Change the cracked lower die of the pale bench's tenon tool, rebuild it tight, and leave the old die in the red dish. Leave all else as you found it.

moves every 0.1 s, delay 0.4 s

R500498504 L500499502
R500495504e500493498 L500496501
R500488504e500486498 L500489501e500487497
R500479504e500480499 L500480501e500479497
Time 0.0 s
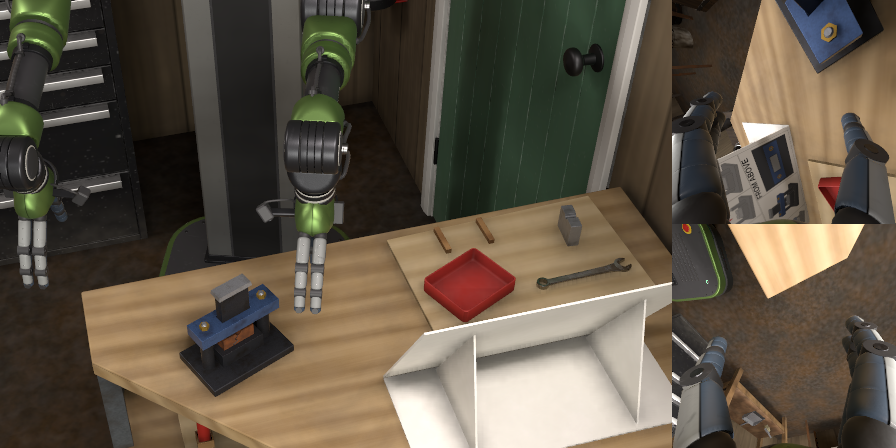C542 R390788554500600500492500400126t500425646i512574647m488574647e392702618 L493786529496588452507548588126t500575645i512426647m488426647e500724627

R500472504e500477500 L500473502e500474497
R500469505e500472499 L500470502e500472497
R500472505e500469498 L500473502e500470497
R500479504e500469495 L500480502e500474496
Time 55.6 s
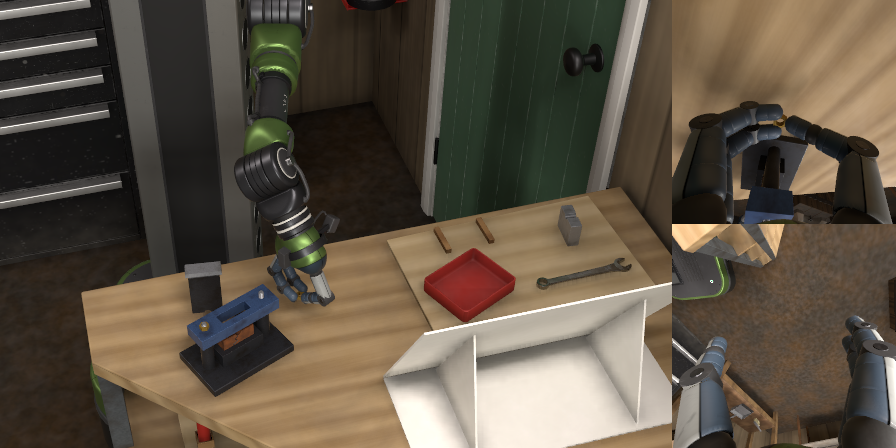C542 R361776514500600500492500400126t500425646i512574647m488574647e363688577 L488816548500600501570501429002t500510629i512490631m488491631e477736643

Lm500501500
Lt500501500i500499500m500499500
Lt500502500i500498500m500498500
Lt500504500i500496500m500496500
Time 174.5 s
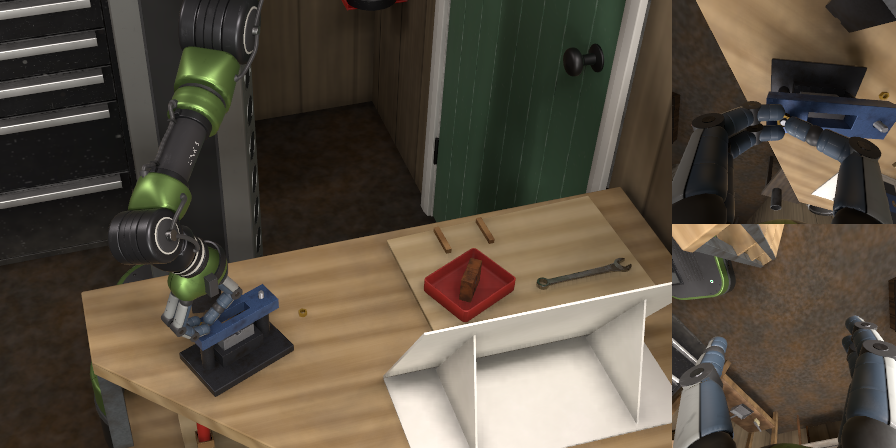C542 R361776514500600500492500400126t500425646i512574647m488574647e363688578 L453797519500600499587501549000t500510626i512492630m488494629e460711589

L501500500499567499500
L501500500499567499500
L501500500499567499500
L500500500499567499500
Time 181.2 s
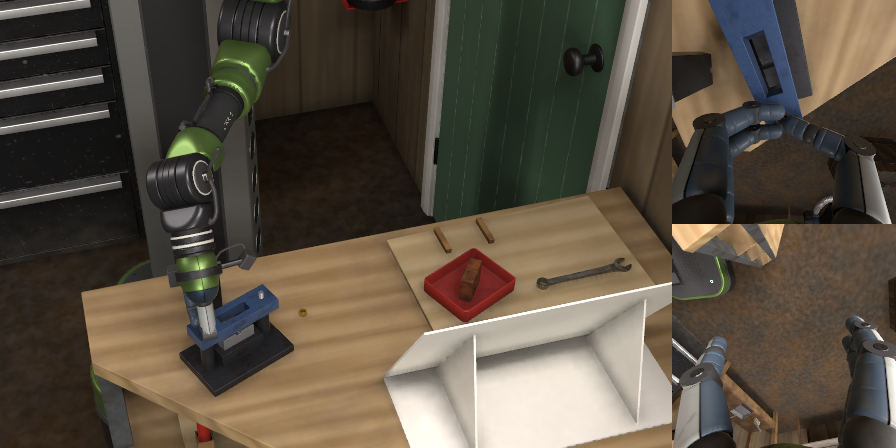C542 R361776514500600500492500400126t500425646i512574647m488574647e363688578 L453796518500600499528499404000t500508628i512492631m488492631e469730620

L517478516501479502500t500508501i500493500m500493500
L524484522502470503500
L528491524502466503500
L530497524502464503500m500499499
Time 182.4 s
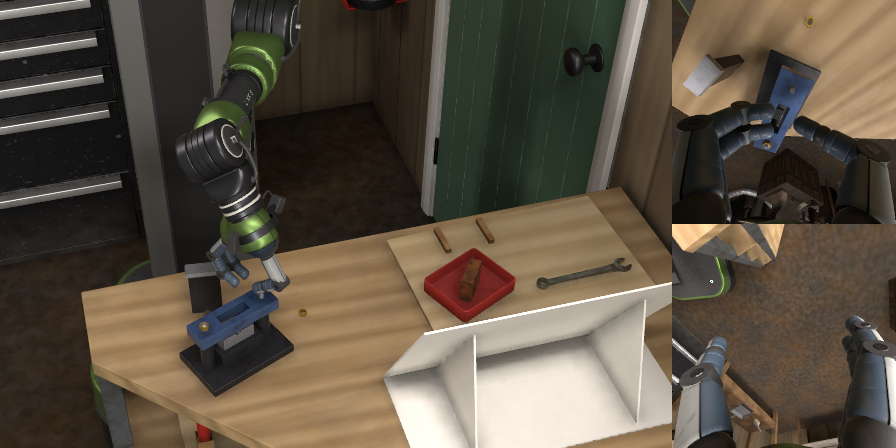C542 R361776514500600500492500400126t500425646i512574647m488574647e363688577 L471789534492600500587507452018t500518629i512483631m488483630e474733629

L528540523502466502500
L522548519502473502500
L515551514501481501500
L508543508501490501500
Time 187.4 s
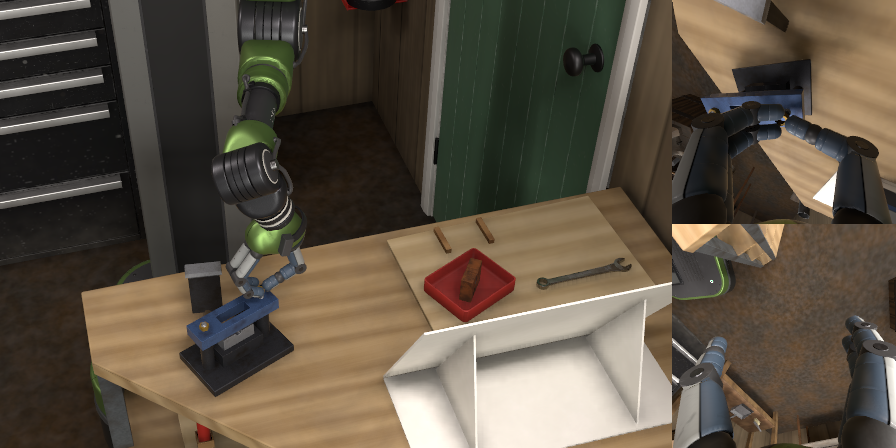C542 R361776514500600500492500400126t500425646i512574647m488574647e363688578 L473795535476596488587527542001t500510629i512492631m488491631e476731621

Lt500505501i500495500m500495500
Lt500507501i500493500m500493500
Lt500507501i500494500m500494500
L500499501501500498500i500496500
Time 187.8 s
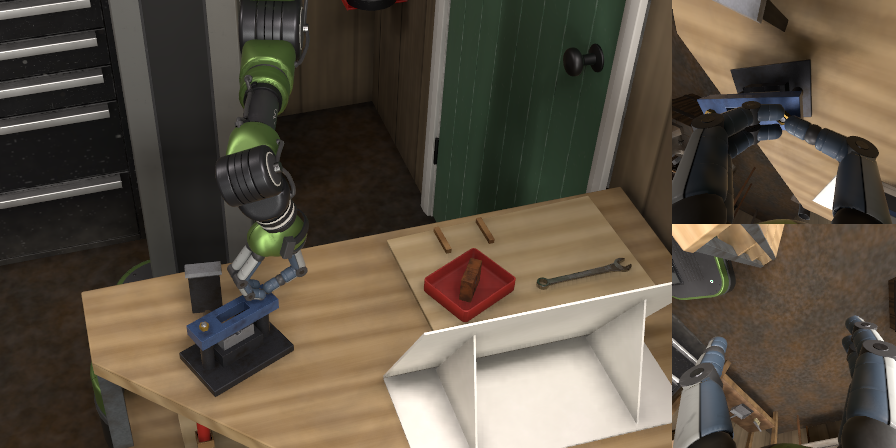C542 R361776515500600500492500400126t500425646i512574647m488574647e363688577 L473796535475596488587527542001t500509628i512492631m488491630e476731621

L500499502502500495500
L500499501504500491500
L500500501506500487500
L499500500507500486500
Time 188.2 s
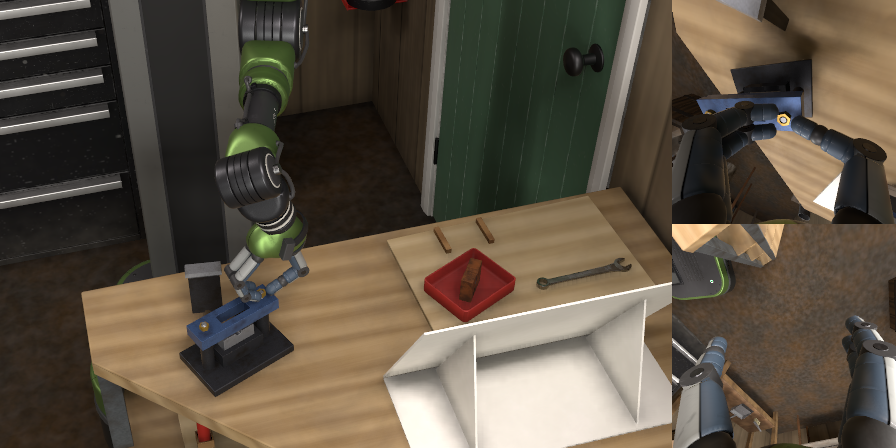C542 R361776514500600500492500400126t500425646i512574647m488574647e363688577 L473796535476596488587527542014t500517630i512485631m488485630e476731621

L499500500507500486500
L499500501505500488500
L500499501504500491500
hold
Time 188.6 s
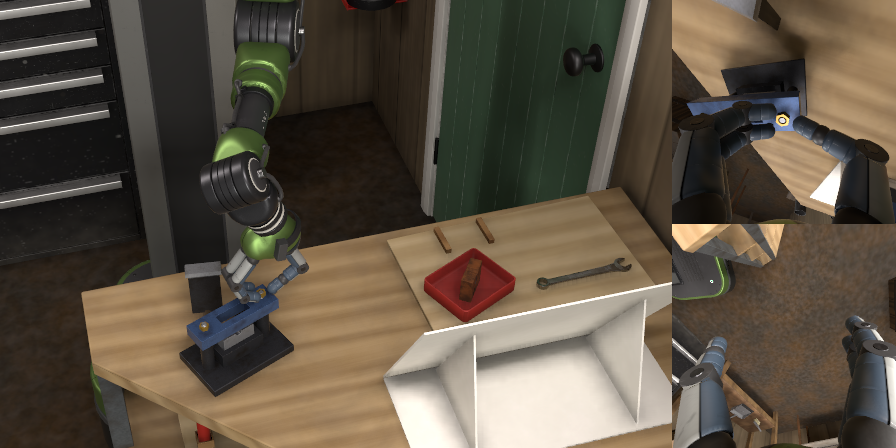C542 R361776514500600500492500400126t500425646i512574647m488574647e363688578 L473796535488599494589513543016t500517630i512484631m488484630e473730617

hold
hold
hold
L500500502t500496500i500504500m500504500
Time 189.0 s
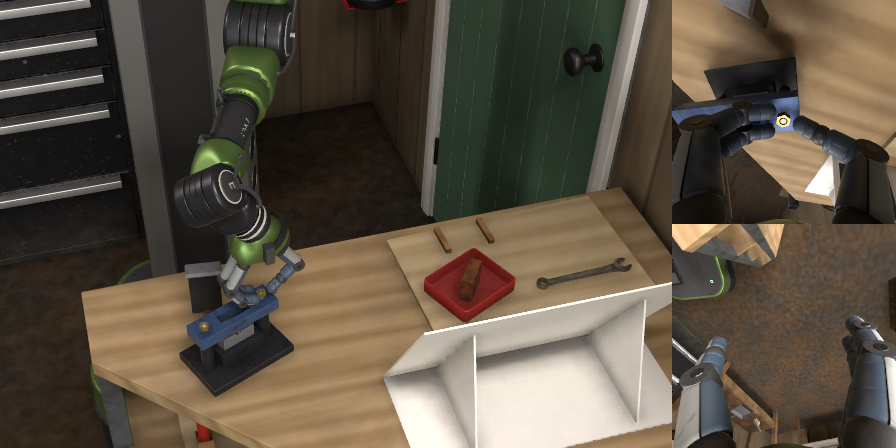C542 R361776514500600500492500400126t500425646i512574647m488574647e363688578 L473796535500600499590501544016t500517630i512484631m488484630e471728613

L501500503t500495500i500505500m500505500
Lt500495500i500505500m500505500
Lt500495500i500505500m500505500
L500501501t500495500i500505500m500505500
L500502501t500499500i500505500m500501500
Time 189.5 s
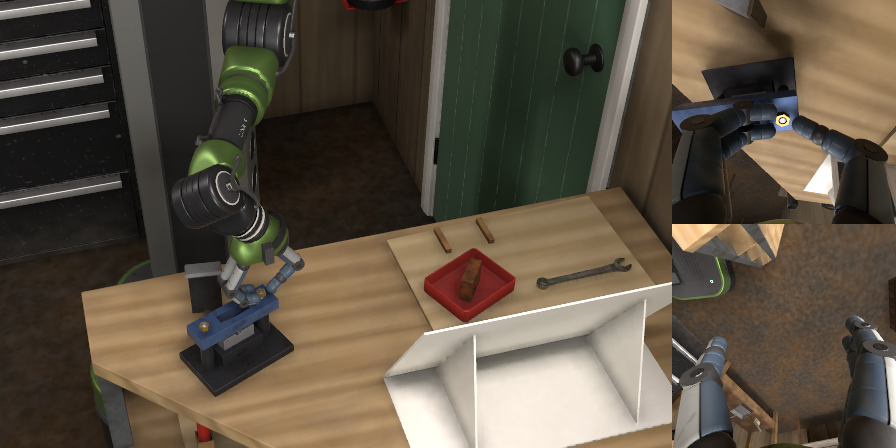C542 R361776514500600500492500400126t500425646i512574647m488574647e363688578 L474797535500600500590500544010t500515630i512487631m488487631e471728613

Lt500499499i500503499
L500502501500503500500t500497498i500501499m500502499
L500501500500520500500t500494497i500502498m500504498
L500501500500540500500t500493496i500503498
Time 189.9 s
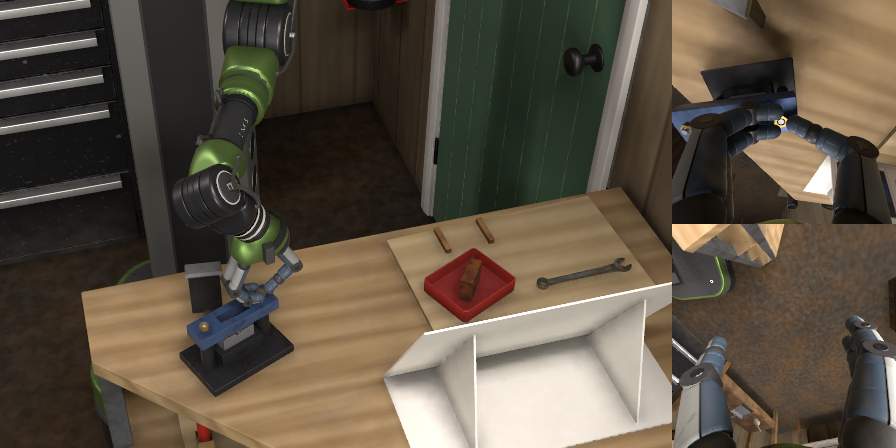C542 R361776514500600500492500400126t500425646i512574647m488574647e363688578 L474797535500600500590500544002t500511630i512491631m488491631e471728613

L500501500500555500500
L500500500500562499500t500495497
L499500500499564499500
L499500500499565499500
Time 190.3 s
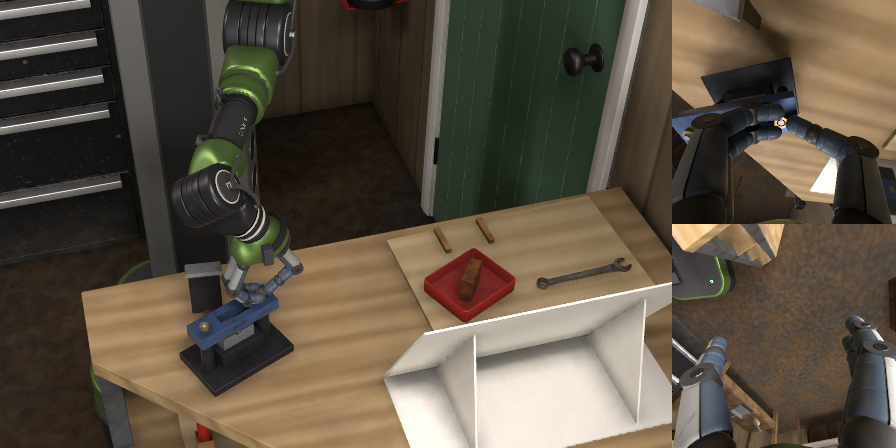C542 R361776514500600500492500400126t500425646i512574647m488574647e363688577 L474797535499600500597501526001t500510629i512492630m488492630e471729616

L499500500499564499500
L499500500499564499500
L498500501499564500500
L498500501498561500500t500496498m500502499
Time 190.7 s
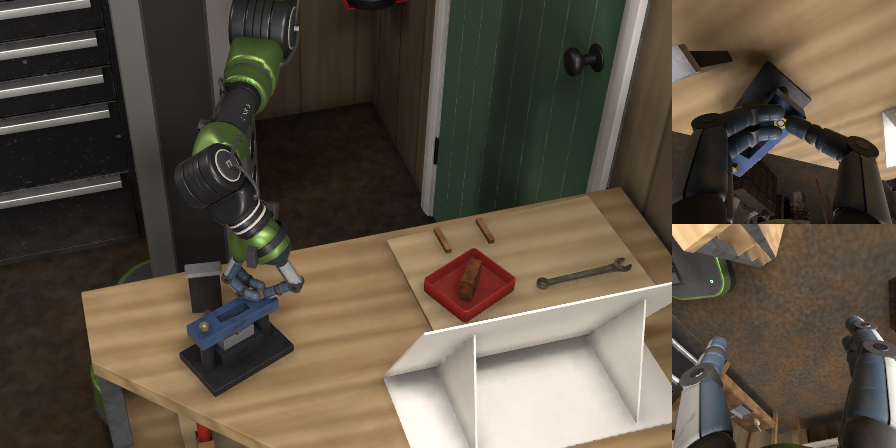C542 R361776514500600500492500400126t500425646i512574647m488574647e363688577 L474797535499600501589501455001t500510629i512492630m488492630e473733628

L499498500498544500500t500499500i500501500m500501500
L499497501498520500500t500501500i500499500m500499500
L500497501499488500500t500502500i500498500m500498500
L500498502499462500500t500503500i500497500m500496500
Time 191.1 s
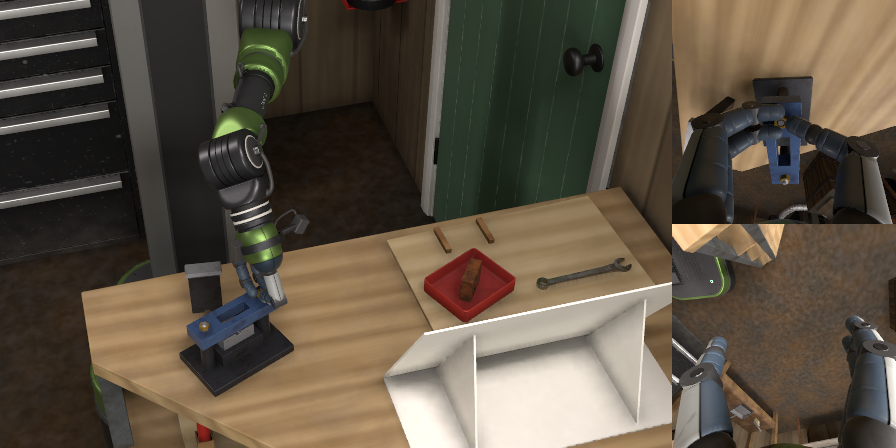C542 R361776514500600500492500400126t500425646i512574647m488574647e363688577 L473797535500600501536501407001t500510629i512492630m488492630e476735637

L501498501499445500500t500504500i500495500m500495500
L501498501499438500500t500505500i500493500m500495500
L502498501499436500500t500505500i500495500
L501498501500436499500t500502500i500498500m500498500
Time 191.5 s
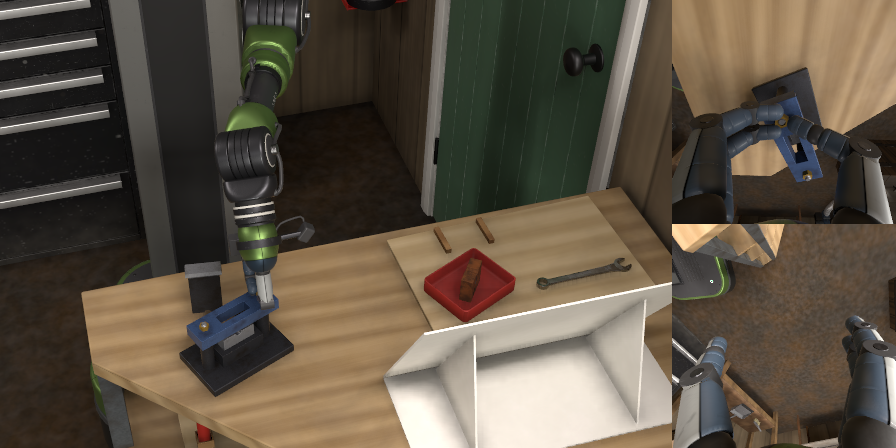C542 R361776514500600500492500400126t500425646i512574647m488574647e363688577 L473797535500600501535501406006t500513629i512490630m488490630e476735637

L501499501500435499500
L500499501500435499500t500496500i500504500m500504500
L500499502500435500500t500495500i500505500m500505500
L500498502501439500500t500495500i500505500
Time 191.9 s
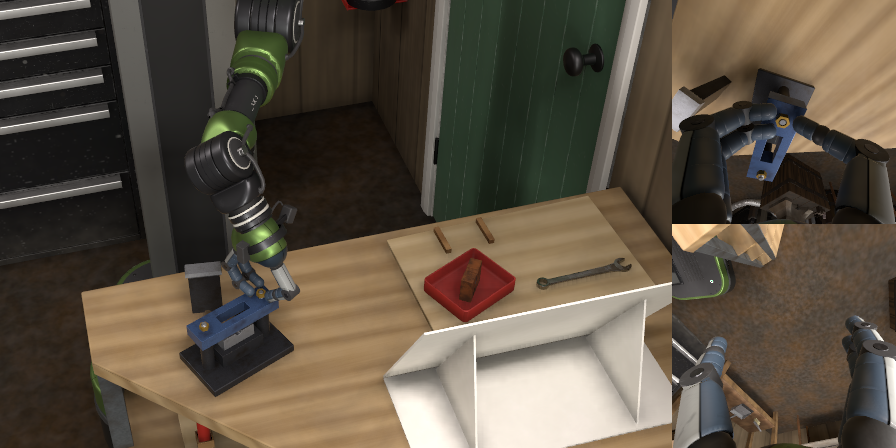C542 R361776514500600500492500400126t500425646i512574647m488574647e363688577 L474797535499600500589501454016t500518630i512484631m488485630e473733629

L501498502501457500500t500495500i500505500m500505500
Lt500495500i500505500m500505500
L500500502501492500500t500501500i500501500m500505500
L500502502i500500499m500505500
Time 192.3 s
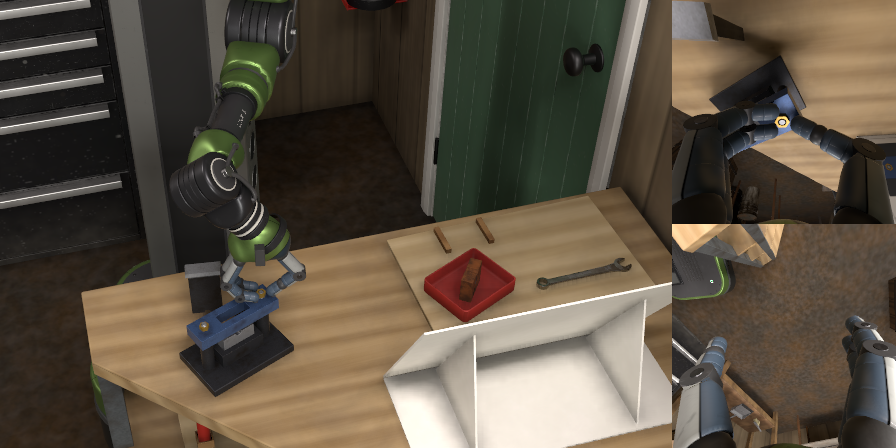C542 R361776514500600500492500400126t500425646i512574647m488574647e363688578 L474797535500600498596501527008t500514630i512488631m488489630e471729617

Lt500497498i500503498m500501499
L501502502500504500500t500493497i500504498m500501498
L501501501500521500500t500492496i500505498m500502498
L500501500500541500500
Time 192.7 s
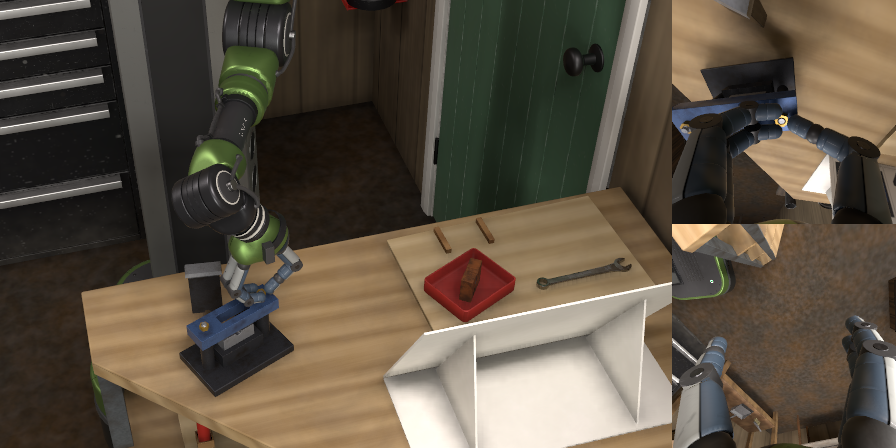C542 R361776514500600500492500400126t500425646i512574647m488574647e363688578 L474797535500600499589500545004t500513630i512490631m488493631e471728613

L500500500500556500500t500495497
L499500500500563500500
L499500500500565499500
L499500500499566499500
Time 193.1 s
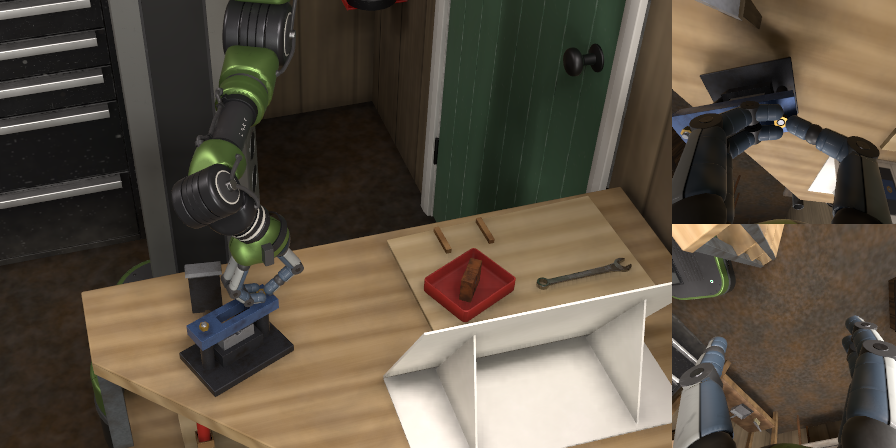C542 R361776514500600500492500400126t500425646i512574647m488574647e363688578 L474797535500600500596500527001t500510629i512491630m488493630e471729616

L499500500499566499500
L499500501499565500500
L499500501499565500500
L499500501498561500500t500497499i500503499m500502499
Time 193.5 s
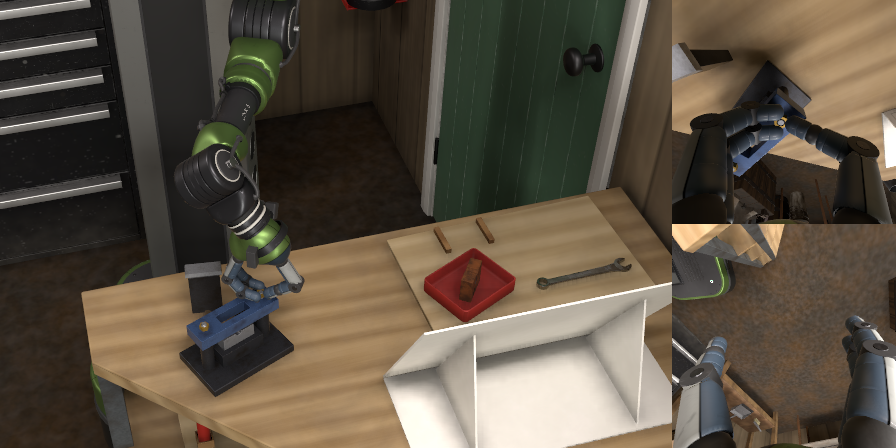C542 R361776514500600500492500400126t500425646i512574647m488574647e363688577 L474797535499600501590501456001t500510629i512491630m488493630e473733627

L499498500497544500500t500499500i500501500m500501500
L500497501t500501500i500499500m500499500
L500497501t500502500i500498500m500497500
Lt500503500i500497500m500496500
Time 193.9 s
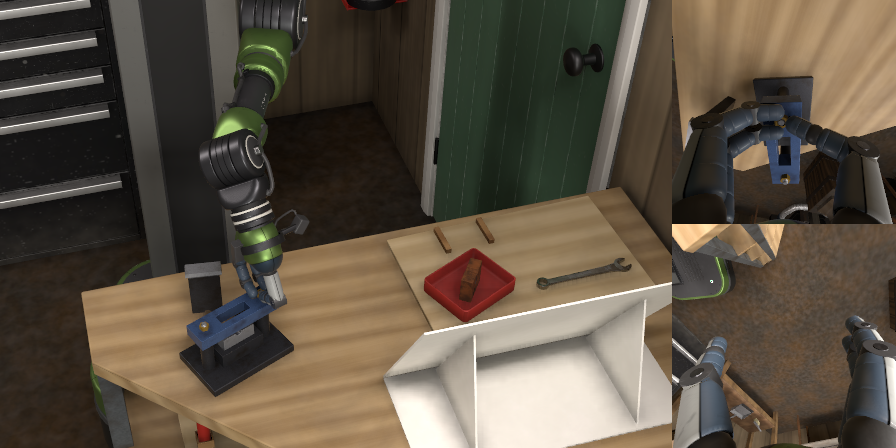C542 R361776514500600500492500400126t500425646i512574647m488574647e363688577 L473797535500600502535502406001t500510629i512491630m488493630e476735636

Lt500504499i500496499m500495500
Lt500504499i500494499m500493500
Lt500503500i500496500
hold
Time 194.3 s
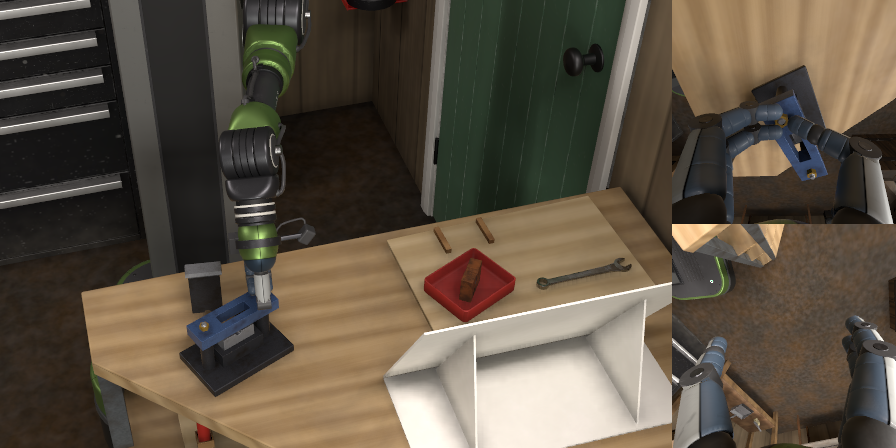C542 R361776514500600500492500400126t500425646i512574647m488574647e363688577 L473797534500600500516500401006t500513629i512489631m488491630e476735639

L500499501500490500500m500499501
L500499501500473500500
L501499501500457500500
L501499501500447500500
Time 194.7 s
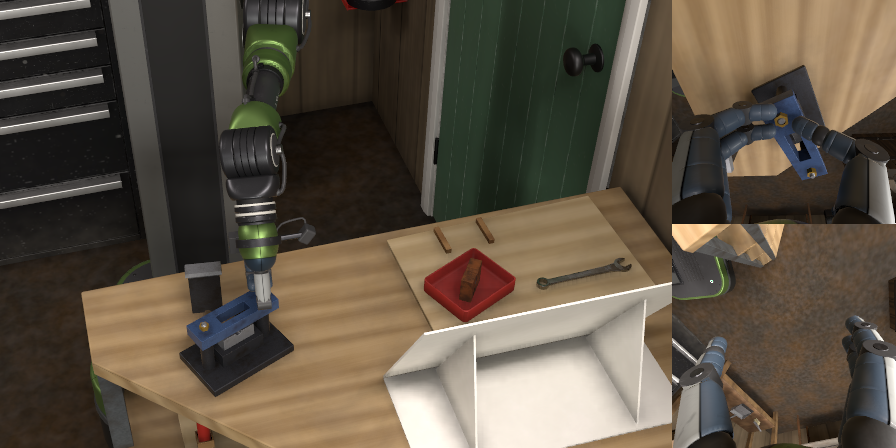C542 R361776514500600500492500400126t500425646i512574647m488574647e363688577 L473797535500600499516499401015t500517629i512484630m488484630e476735639

L501499501500444499500
L501498501500443499500
L501498501500443499500t500496501i500505501m500505500
L501498501500443500500
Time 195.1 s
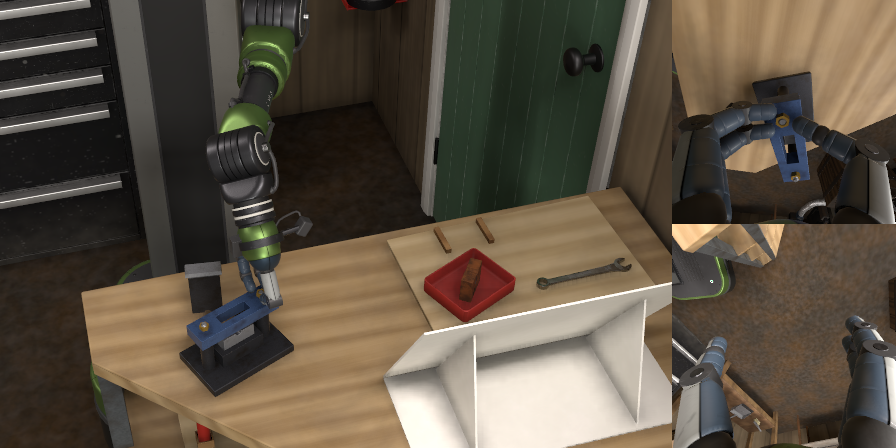C542 R361776514500600500492500400126t500425646i512574647m488574647e363688577 L473797535499600500553501415015t500517629i512484630m488484631e475735636

L500499501500453500500t500495500i500505500m500505500
L500499501500471499500t500495500i500506500m500505500
L500500501t500495500i500506500m500505500
L500501501500496500500t500499500i500506500m500506500
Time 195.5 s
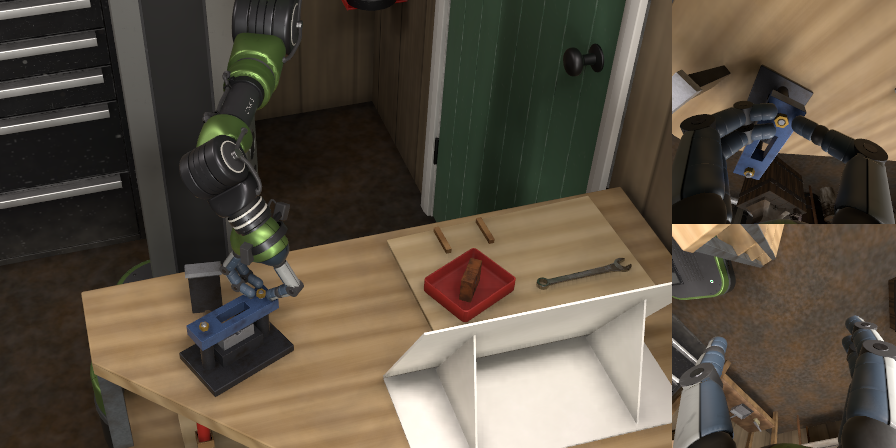C542 R361776514500600500492500400126t500425646i512574647m488574647e363688577 L474797535499600499594500467010t500514630i512487631m488487631e473733626

L500502501t500498498i500502498m500502499
L501503501t500494496i500505496m500504497
L501502501501510500500t500490493i500506495m500506495
L500501501501528500500t500490493i500507495m500507495
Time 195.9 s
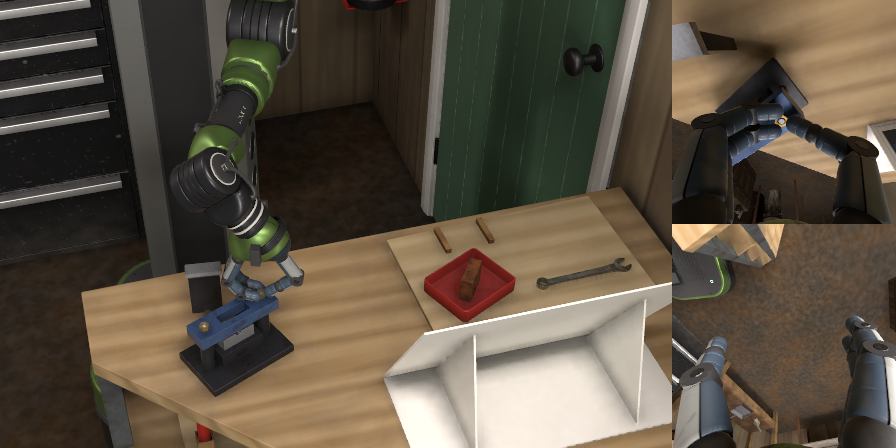C542 R361776514500600500492500400126t500425646i512574647m488574647e363688578 L474796535500600499600500492002t500511630i512491632m488492632e472731622

L500501500500545500500t500491495i500507496
L499500500500554500500t500493497m500506497
L499501501499557500500t500497500i500506497m500504498
L499501501499558500500
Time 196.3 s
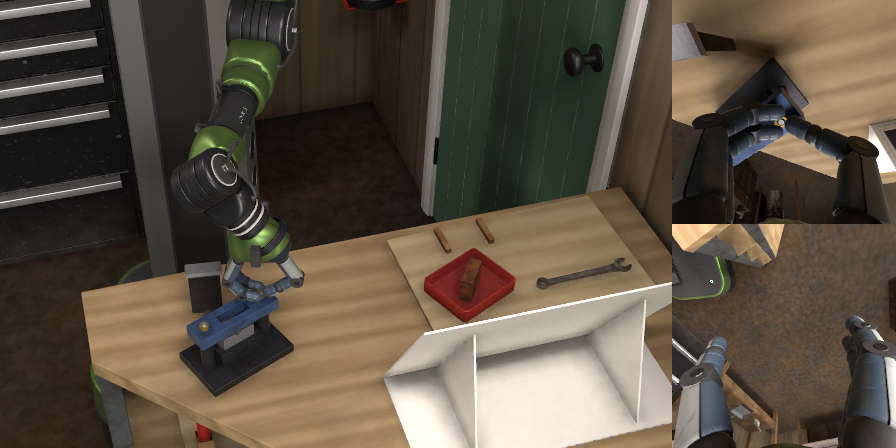C542 R361776514500600500492500400126t500425646i512574647m488574647e363688577 L474797535500600500598500482000t500509627i512492630m488493630e472732623

L499501501499558500500t500496499i500507495m500505497
L499502501499558499500
L499500501499547499500t500498499i500504497m500503498
L500499501499529499500t500501500i500501500m500500501
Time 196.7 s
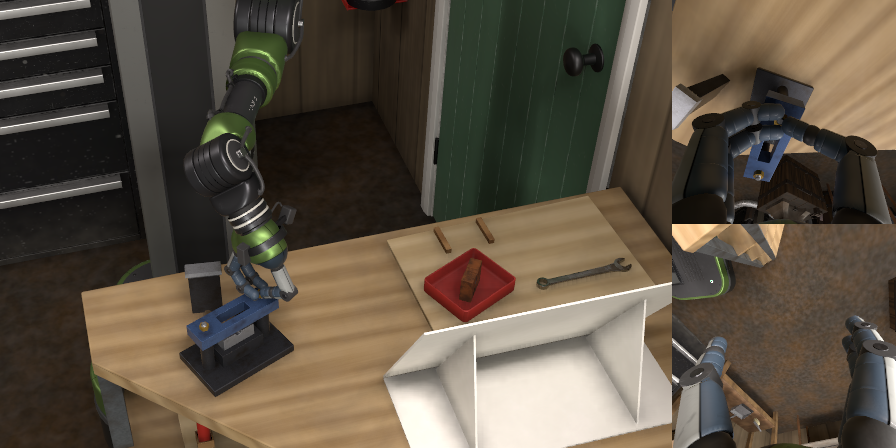C542 R361776515500600500492500400126t500425646i512574647m488574647e363688577 L474797534499600500568501427000t500507626i512492631m488493630e474734633

L500498502499502500500t500502500i500498500m500498500
L501498502499474500500t500503500i500497500m500497500
L501499502500452501500t500504501i500496500m500495500
L502499501499441500500t500507501i500493499m500492500
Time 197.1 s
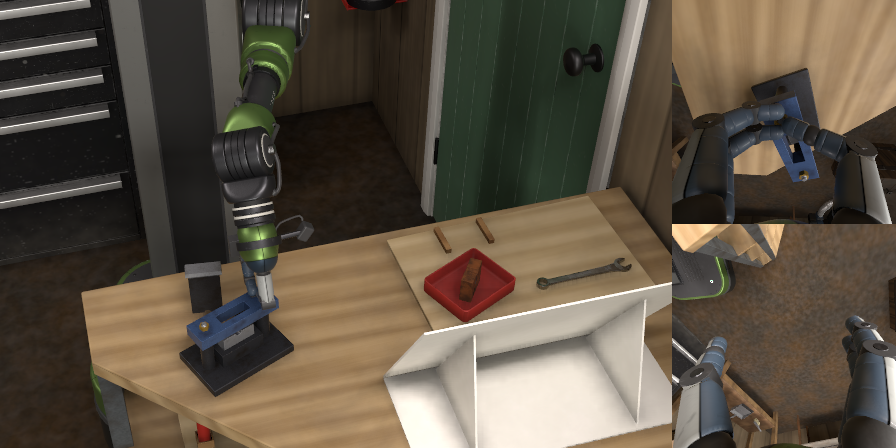C542 R361776514500600500492500400126t500425646i512574647m488574647e363688577 L473797534500600500520500402000t500507626i512491631m488493630e476735638

L501499501499437500500t500509503
L501499501499436499500t500509503i500497499
L501498500500435499500t500503502m500498501
L501498501500435499500t500499501
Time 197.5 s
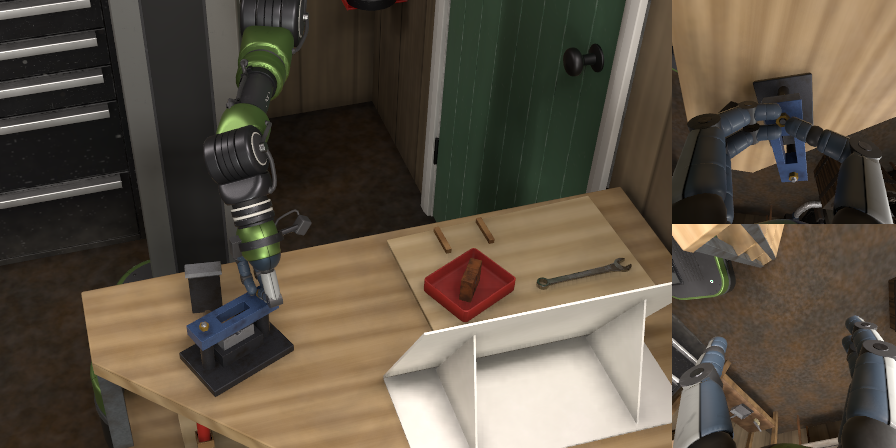C542 R361776514500600500492500400126t500425646i512574647m488574647e363688577 L473797535499600501558501418007t500512626i512487631m488488630e475735635

L500498501500435500500t500496501i500505500m500504501
L500499502500436500500t500496500m500505500
L500498502501447500500t500495500i500505500m500505500
L500498502501467500500t500495500i500505500m500505500
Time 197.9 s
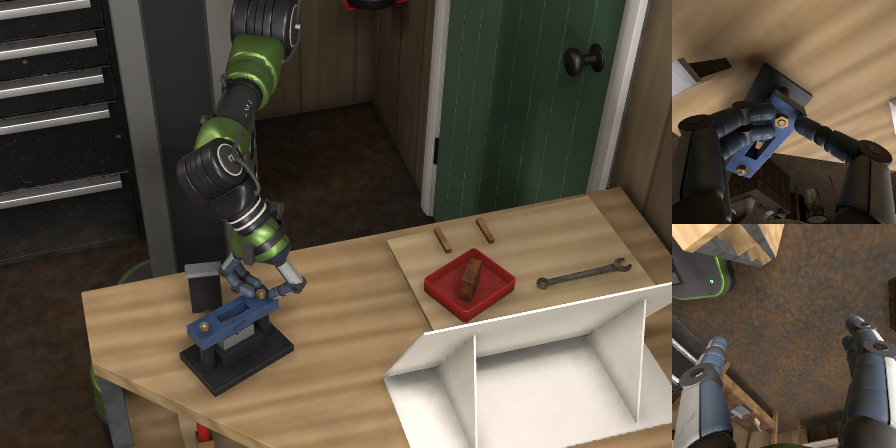C542 R361776514500600500492500400126t500425646i512574647m488574647e363688577 L474797535500600499598500480017t500518629i512484630m488484630e472732624

L500499502t500495500i500505500m500505500
L500502502t500495500i500499500m500505500
Lt500499499i500501499m500501499
Lt500496497i500504498m500503498
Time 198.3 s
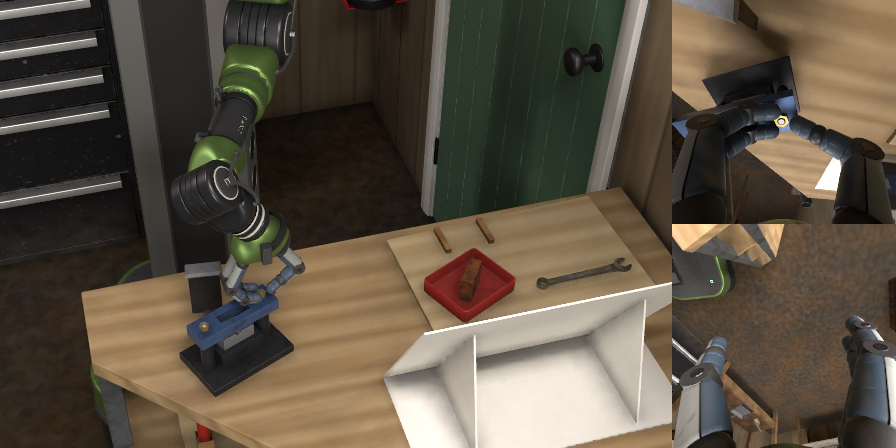C542 R361776514500600500492500400126t500425646i512574647m488574647e363688578 L474797535500600499591500542006t500512629i512489631m488489631e471728614

L500502501501512500500t500493494i500508496m500505496
L500502500500532500500t500491494i500509495m500507496
L500502500500550500500
L500502500500561500500t500495499
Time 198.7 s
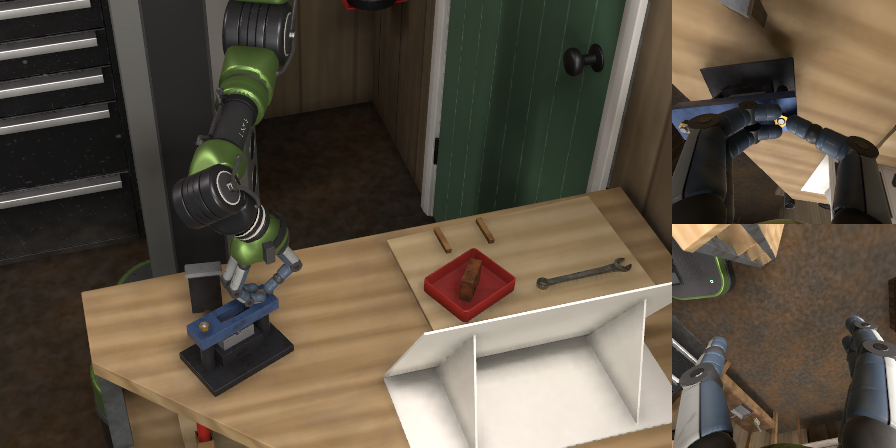C542 R361776514500600500492500400126t500425646i512574647m488574647e363688578 L474797535500600499589500546003t500511629i512489631m488491631e471728613

L500502500500564500500t500495498
L500502500500565499500i500509495m500507496
L500502500500566499500
L499502500499566499500
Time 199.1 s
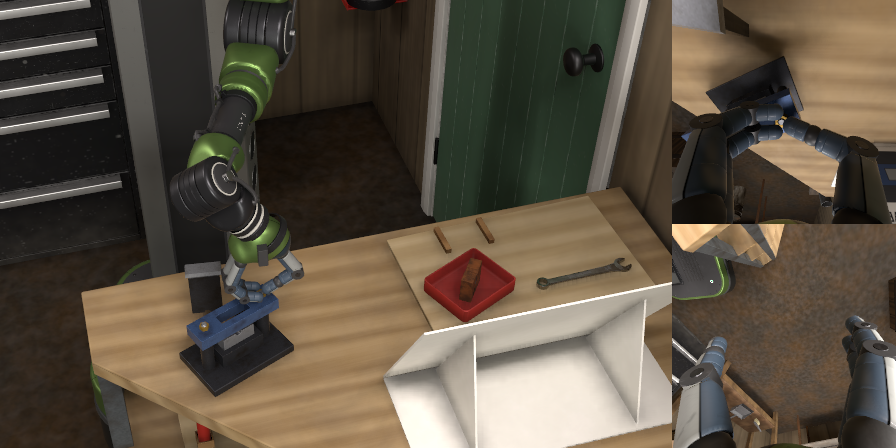C542 R361776515500600500492500400126t500425646i512574647m488574647e363688577 L474797535499600500600501501000t500508626i512491631m488492630e472731620

L499502500499566500500
L499502500499565500500
L499501500498554500500t500497499i500504497m500504498
L500499500498533500500t500500501i500499500m500500501
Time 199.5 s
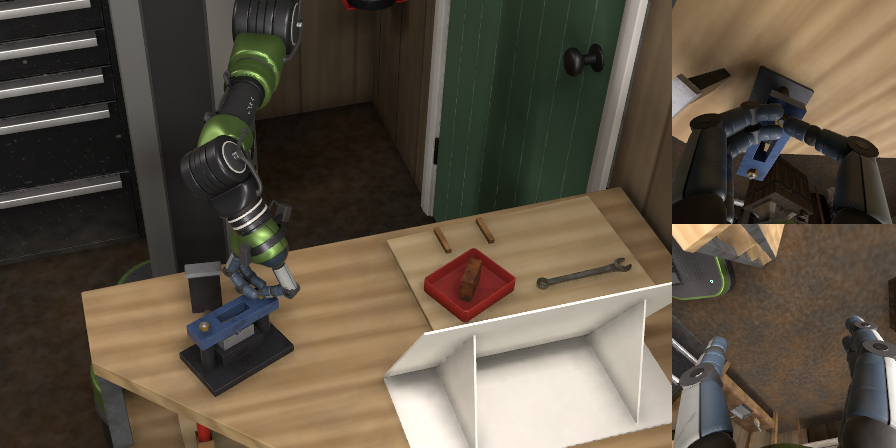C542 R361776515500600500492500400126t500425646i512574647m488574647e363688577 L473797535500600501574501432000t500508626i512491631m488492630e474734632

L500498500498515500500t500502500i500498500m500498500
Lt500503500i500497500m500497500
Lt500505500i500496500m500496500
Lt500505501i500495500m500493500
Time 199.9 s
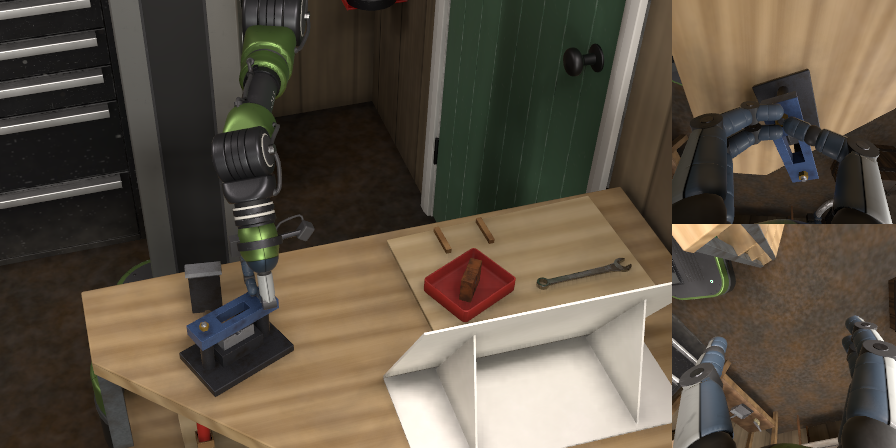C542 R361776515500600500492500400126t500425646i512574647m488574647e363688577 L473797535500600501520501402000t500508626i512490631m488492630e476735638

Lt500505502
Lt500504502
L500499501500497500500t500503502
L500499501500481500500
